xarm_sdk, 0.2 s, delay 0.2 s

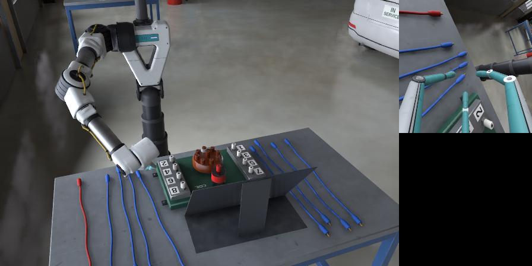R 430 -113 84, -69 -14 -71, -52 77 35, 61, tips 0 -36 200, 32 19 200, -32 18 200. Base. Camera 1539 -84 935, -82 18 -54, 22 98 -1
arm.set_servo_cartesian([430.0, -112.6, 84.1, 153.6, -37.2, -129.2])
arm.set_gripper_position(295)
arm.move_thumb(0.0, -35.6, 199.8)
arm.move_index(32.4, 18.5, 199.8)
arm.move_middle(-32.4, 18.5, 199.8)
base.move(0.0, 0.0, 0.0)

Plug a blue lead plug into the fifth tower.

arm.set_servo_cartesian([422.4, -114.5, 48.1, 153.8, -37.0, -129.4])
arm.set_gripper_position(137)
arm.move_thumb(0.0, -20.9, 199.8)
arm.move_index(17.8, 10.6, 199.8)
arm.move_middle(-17.9, 10.6, 199.8)
base.move(0.0, 0.1, 0.0)
